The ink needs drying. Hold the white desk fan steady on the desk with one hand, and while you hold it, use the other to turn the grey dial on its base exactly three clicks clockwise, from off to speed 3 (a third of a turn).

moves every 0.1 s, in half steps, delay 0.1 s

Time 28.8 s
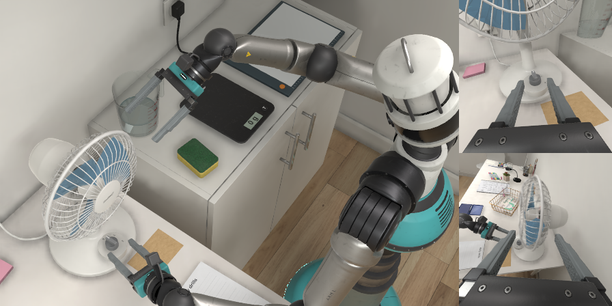C554 R467764458432551447433486573080e567761506 L454834420439535571576500565046e557824375

Le495458429
Le491452434
Le486448440
L501502498e482448445
Le479446453
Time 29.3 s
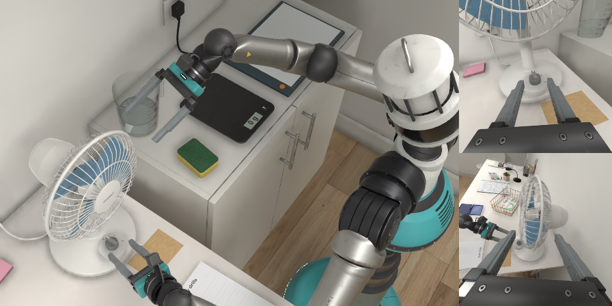C554 R467764458432551447433486573080e567761506 L454834420439534571576500565046e555812357

Le477446461
L500500500e478448470
L501502498e483462479
hold
hold
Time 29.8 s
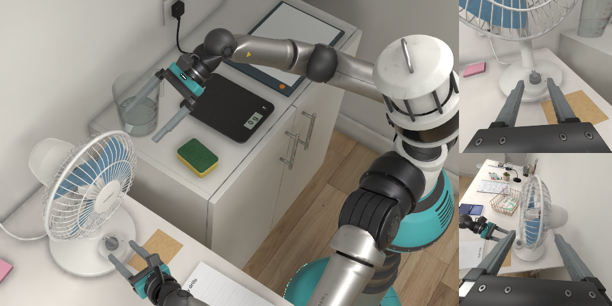C554 R467765458432551447433486573080e567762506 L454834420439534572576500565046e550798347

hold
hold
R494506495 L500500503500490500500
R486512492 L502500507501482498500
R483514489 L506500512501480498500
R482516488 L505498509503480500500e437394493
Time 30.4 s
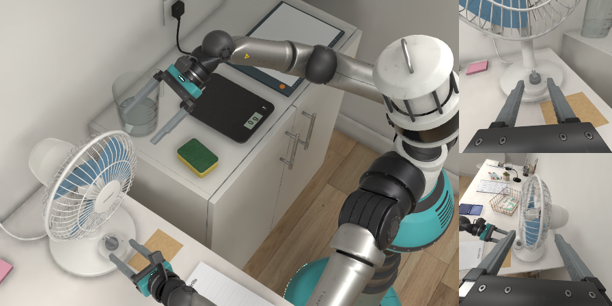C554 R466766457432551447433486573080e566762505 L455834421435534568572500570046e547793345

R480516487501500498500 L501498496500474500500e457434506
R478518483 L502504494498468499500
R475518483502498501500 L501504498497464500500
R478518485 L503504505498464499500
R485510490500500500497 L504504508498464499500
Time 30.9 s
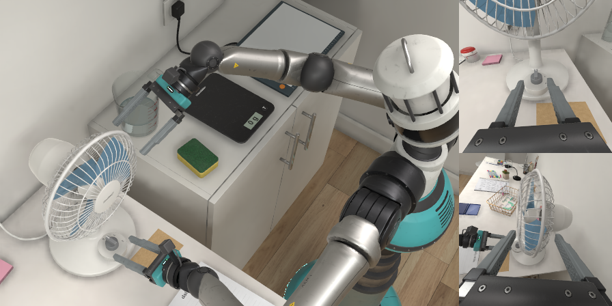C554 R460771453433552447432486572080e563761497 L455833422420534549552499586046e537778345

R492504494 L504502508498464499500e493548528
R497502498500500500497 L503500510498464499500
R500500500500500500497 L501500511500466500500
L501502511500466500500
R502500501500500500497 L500500510500464500500
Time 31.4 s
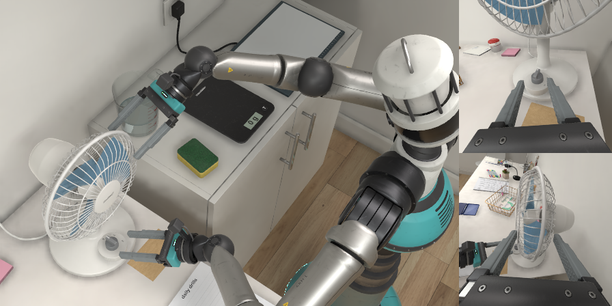C554 R458772452433552447432486572074e562760493 L456834425408535520521500598046e536792353

L500498510500464500500
R501500498500500500497 L500498510500464500500
L498498509500464500500
R502500497500500500497 L497498510499464502500
L497498510499464502500e506546589
